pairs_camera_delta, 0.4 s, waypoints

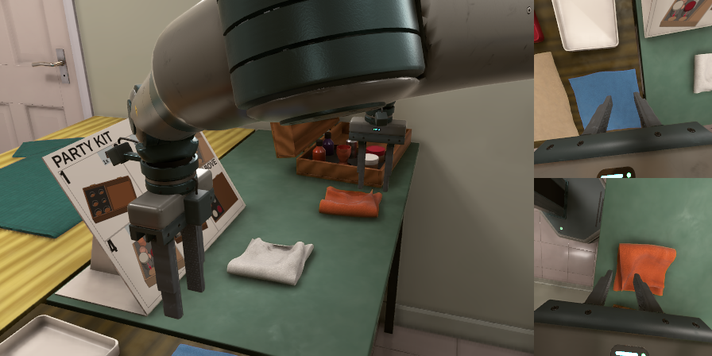R 266 16 1209, 2 92 40, -95 -11 28, 49. L -113 161 667, 3 92 39, 37 -37 85, 50. Base. Camera 558, -3 -92 -39

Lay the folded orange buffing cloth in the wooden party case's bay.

R: position x=+3 y=+46 z=+15 rotation rx=+0.4 ry=-1.2 rz=+1.6 | L: position x=+0 y=+0 z=+0 rotation rx=+0.0 ry=+0.0 rz=-0.1 | base forward=+0 left=+0 turn_left=+0.0
